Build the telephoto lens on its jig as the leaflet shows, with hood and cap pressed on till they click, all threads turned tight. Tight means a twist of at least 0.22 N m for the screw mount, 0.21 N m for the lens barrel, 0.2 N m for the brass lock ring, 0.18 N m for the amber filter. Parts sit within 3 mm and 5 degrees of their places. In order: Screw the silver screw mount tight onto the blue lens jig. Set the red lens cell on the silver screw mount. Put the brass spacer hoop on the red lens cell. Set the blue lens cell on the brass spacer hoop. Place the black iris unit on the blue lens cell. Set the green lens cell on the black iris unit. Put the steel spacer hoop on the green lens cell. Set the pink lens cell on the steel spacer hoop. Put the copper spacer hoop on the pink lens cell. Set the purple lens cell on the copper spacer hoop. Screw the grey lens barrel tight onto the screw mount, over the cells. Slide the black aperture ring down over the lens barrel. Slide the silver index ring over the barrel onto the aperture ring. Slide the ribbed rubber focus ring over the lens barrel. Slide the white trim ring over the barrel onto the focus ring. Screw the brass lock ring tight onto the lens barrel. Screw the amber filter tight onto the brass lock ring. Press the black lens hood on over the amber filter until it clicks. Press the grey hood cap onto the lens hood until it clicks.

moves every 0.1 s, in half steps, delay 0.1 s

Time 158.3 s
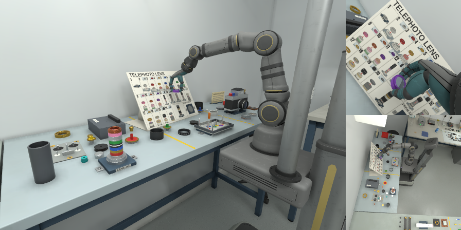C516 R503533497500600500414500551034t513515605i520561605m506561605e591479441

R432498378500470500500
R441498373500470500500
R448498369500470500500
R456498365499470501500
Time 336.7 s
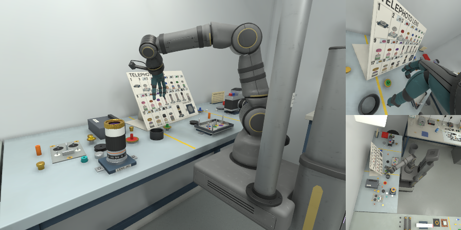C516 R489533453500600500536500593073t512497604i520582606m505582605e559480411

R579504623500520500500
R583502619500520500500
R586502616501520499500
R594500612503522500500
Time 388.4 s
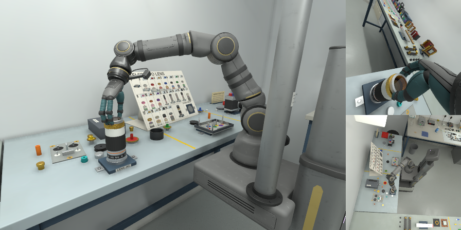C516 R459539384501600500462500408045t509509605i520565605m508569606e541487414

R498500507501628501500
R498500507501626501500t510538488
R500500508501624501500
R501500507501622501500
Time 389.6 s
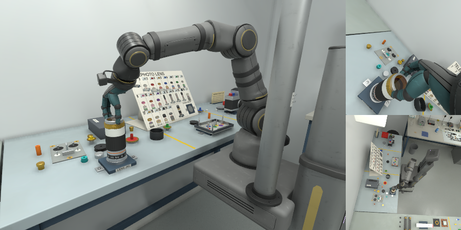C516 R458539384500600500437500578045t512511605i521567605m507570606e550483399

R507500505501578499500
R508500503501558499500
R510500505t513537488
hold
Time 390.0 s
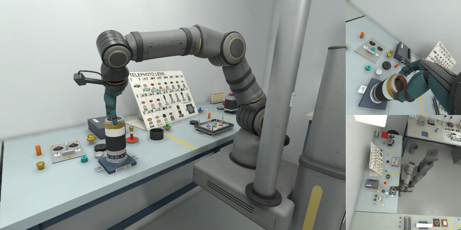C516 R457539384499600501470499596044t506511604i523565605m507570606e540488394

Rt517537488
hold
Rt518538487
Rt511522496i496489498m498486496
Rt501502500i500499500m500499500
Rt499499500i500501500m500501500
R507500502499506499500t499499500i500501500m500502500
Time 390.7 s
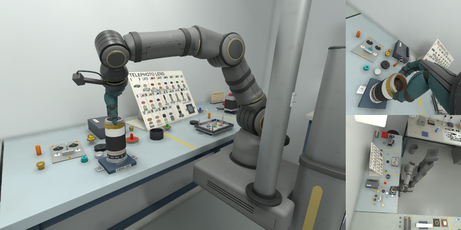C516 R458539384500600501473499596046t507509604i525567605m506570606e539489393

R504500502t500499500i499501500m500503500
Rt500498500i499501500m500503500
Rt502493500i498506500m500507500
Rt504490500i498512500m500511500
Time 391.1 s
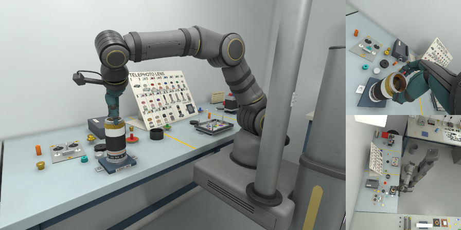C516 R459539384500600500475500597052t507507604i524570605m506573606e539490393

Rt504488500i496516499m499514499
Rt503492500i497509499m499509499
Rt502496500i498503500m499503499
Rm500498500
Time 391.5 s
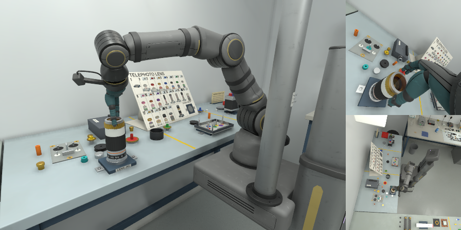C516 R459539384500600500476500597077t511496604i521584605m506586605e539490393

R501488504m500497500
R502466509500498500500
R507450526500494500500
R516450559500486500500
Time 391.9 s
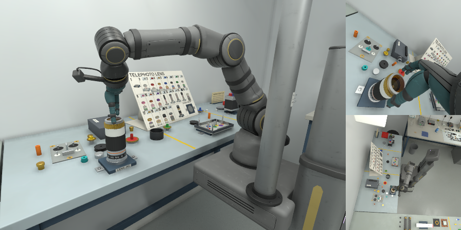C516 R459535385500600500475500597076t512495604i520583605m505583605e540489394

R524460592500480500500
R530476619500476500500
R533492632500474500500
R535510636500474500500
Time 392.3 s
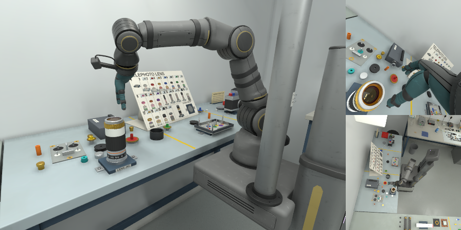C516 R462530399500600500464500593076t512495604i520583605m505583605e547484399

R535532631500472500500
R531560618500472500500
R527586595500472500500
R521610570500474500500
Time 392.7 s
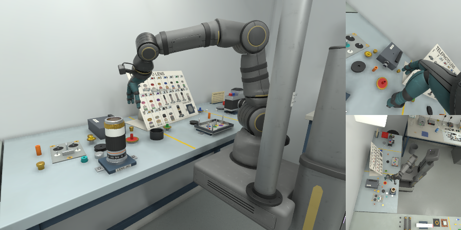C516 R468538422500600500448500585076t512495604i520583605m505583605e561479406

R513618547500476500500
R509614527500478500500
R505592514500482500500
R503556506500488500500
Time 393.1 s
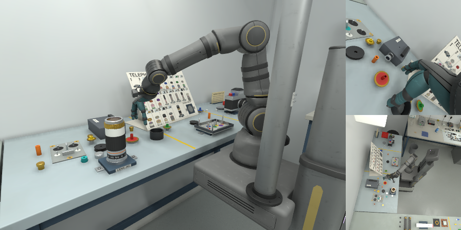C516 R470555428500600500438500579076t512495604i520583605m505583605e561479407

hold
R501506501
hold
hold
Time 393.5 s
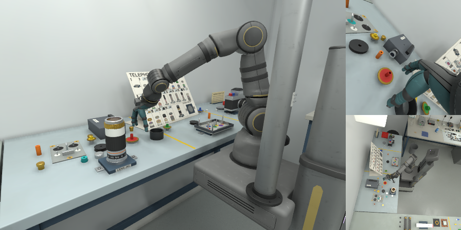C516 R470560428500600500435500576076t512495604i520583605m505583605e560479407

hold
B500491500
B500476500
B500462500
B499455500
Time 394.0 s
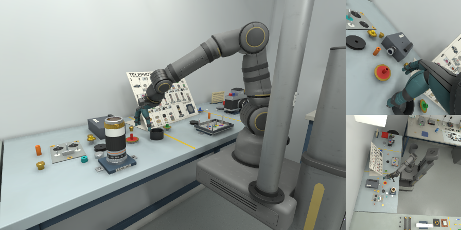C516 R474560432501600500435500576076t512495604i520583605m505583605e563479410

B499457501
B500469501
B500486500
hold
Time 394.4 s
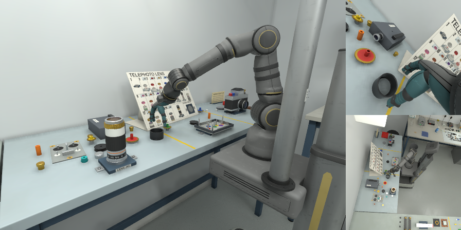C516 R487560442500600500435500576076t512495604i520583605m505583605e576479421

hold
hold
hold
R496512490
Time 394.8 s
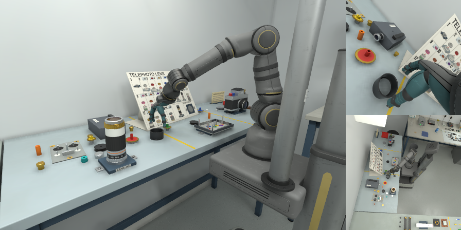C516 R487560442500600500435500576076t512495604i520583605m505583605e576479421

R492528480
R492544480
R498552489
R500544497
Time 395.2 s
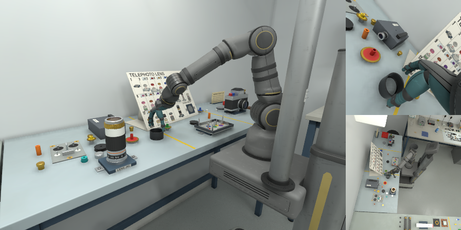C516 R486565439500600500435500576076t512495604i520583605m505583605e574480421

R501530501499500501500
R501516501
hold
hold
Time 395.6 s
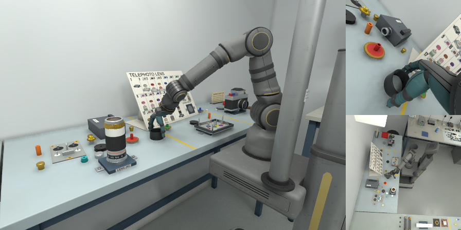C516 R486570439500600500435500576076t512495604i520583605m505583605e571481421

hold
Rt501503500i500498500m500497500
Rt501506500i500495500m500495500
Rm500495500
Rt500505500i500496500m500495500
Rt500505500i500496500m500495500
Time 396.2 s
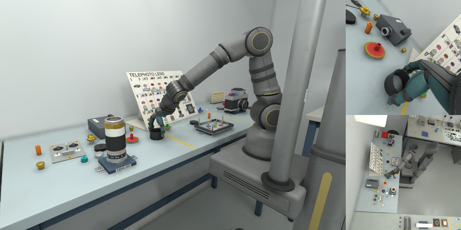C516 R486570439500600500435500576066t513500604i520579606m505579605e571481421

Rt500506500i500496500m500495500
Rt500505500i500496500m500495500
Rt500505500i500496500m500495500
Rt499500500i500496500m501500500
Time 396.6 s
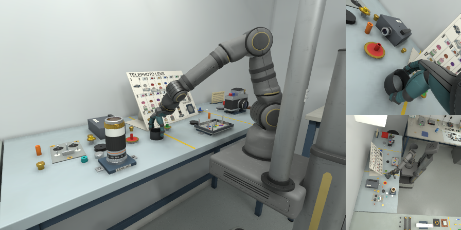C516 R486570439500600500435500576057t513505604i520575605m505574605e571481421

Rt501517499i499493500m500493499
Rt502535493i499485499m500484497
Rt505548484i498477497m499477494
R501494501
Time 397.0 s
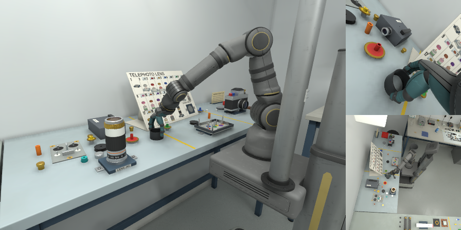C516 R486570439500600500435500576052t513508604i520573605m505572605e571481421

R501476501t505546483i497474496m499475493
R501452501500498500500
R500424503500494500500
R500402500500492500500
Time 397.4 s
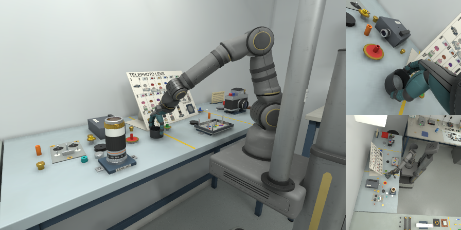C516 R486566439500600500435500576051t513509605i520573605m504572605e574480421

R496384493500488500500
R492374483500486500500
R483376467500484500500
R476382449500484500500
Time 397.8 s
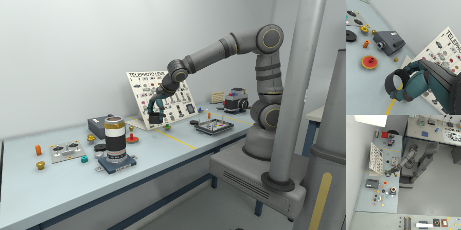C516 R485549437500600500431500572051t514509605i520573605m503572605e580478421

R462400426500484500500
R455420409499484499500
R447446394499484499500
R445466385500484500500t503546483m501475493
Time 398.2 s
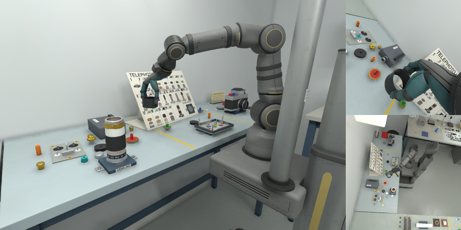C516 R478531424500600500424500565051t514509605i520573605m503572605e577479419

R441484381500484500500
R441492378499484501500
R441498381499484501500
R443500384499484501500
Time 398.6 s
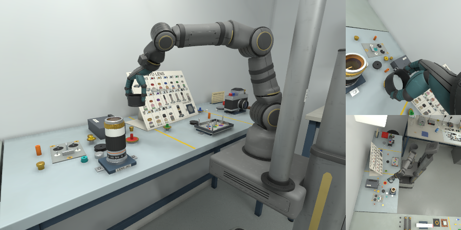C516 R470528407501600500419500558051t513509605i520573605m504572605e568482416

R449500393499486501500
R455500409499488501500
R470500441
hold
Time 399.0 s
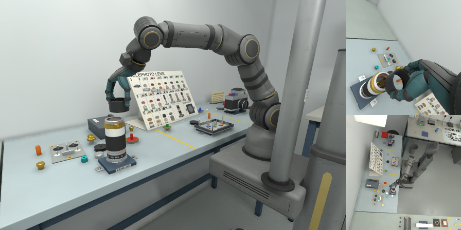C516 R461528388500600500414500552051t513509605i520573605m504572605e556489410

R496498493
hold
hold
hold
R503510503t502546483m501475493
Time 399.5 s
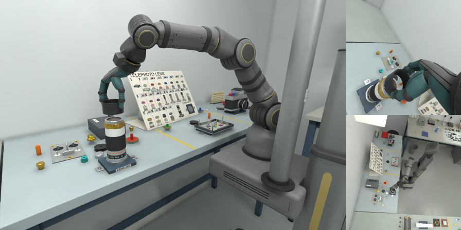C516 R459528384500600500413500550051t513509605i520573605m504572605e553491408

R503520503499500501500
R503526503
R501524501
R501522501
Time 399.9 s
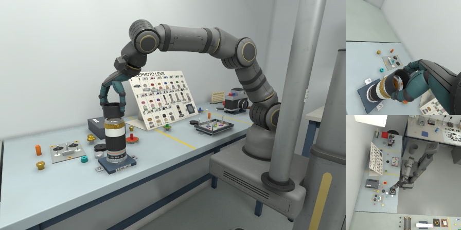C516 R459531384500600499413500550051t510509605i521573605m505572605e554490409

R500520503
Rt507545483
hold
R503502503
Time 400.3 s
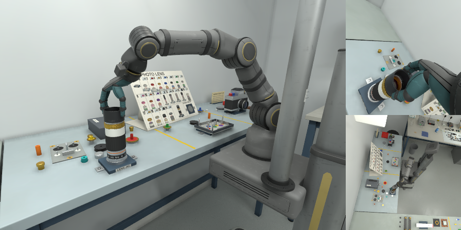C516 R459534384499600499413500550051t510509605i521573605m505572605e554490409

hold
R501502501
hold
R501506501
R501512501
R501518501
R501522501
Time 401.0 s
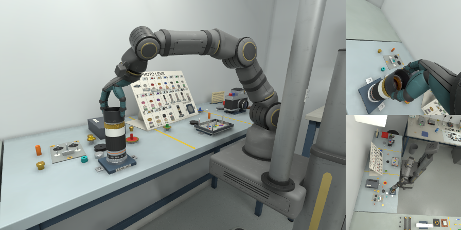C516 R459534384499600499413500550051t511509605i521573605m505572605e554490409

R500528503
R500534503t507546483i497473495
R501534501t506546483i497475496m500475493
R501534501
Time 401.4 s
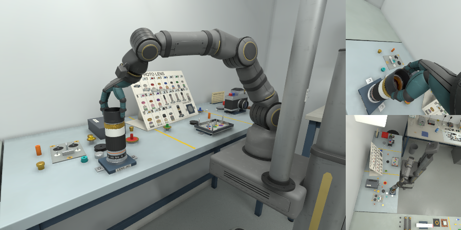C516 R459535384498600499413499550051t512509604i521573605m505572605e554490409

hold
hold
R500522503
R501510501
R501500501
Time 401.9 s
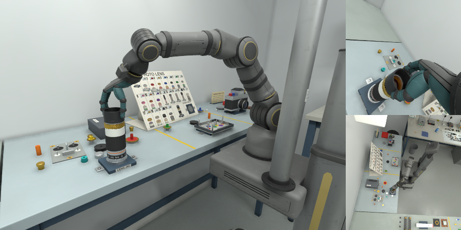C516 R459535384498600499413499550051t512509604i521573605m505572605e554490409

R501492501
R501490501
hold
hold
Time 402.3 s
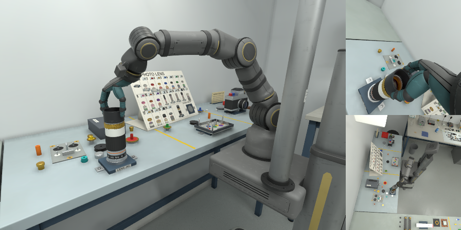C516 R459534384500600499413500550051t512509604i521573605m505572605e554490409

hold
Rt504536490i498481498m500481496
Rt501513499i499493500m500493499
Rt500499500i500501500m500501500
Rt500499500i500501500m500501500
Rt500499500i500502500m500502500
Rt500499500i500502500m500502500
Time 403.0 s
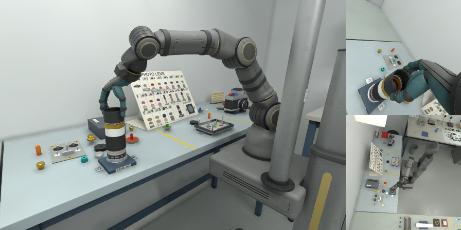C516 R459534384499600499413500550056t512506605i521575605m505574605e554490409

Rt500495499i499505500m500505500
Rt501489499i499512499m500511500
Rt501488500m500512500
Rt501492500i499506499m500507499
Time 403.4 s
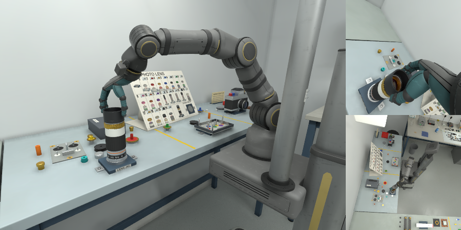C516 R459533384499600499413500550071t512499604i521584605m505582606e554490409

Rt500498500i499500500m500501499
Rt500501500i500498501m500497500
R500496503i500497500m500497500
R500476503i500496500
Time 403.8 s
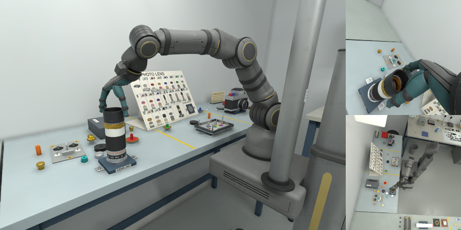C516 R459533384499600499413500550078t512495604i520586605m505585605e554490409

R502458509500502500500
R515464538500510500500
R529484574500520500500
R542506608500530500500
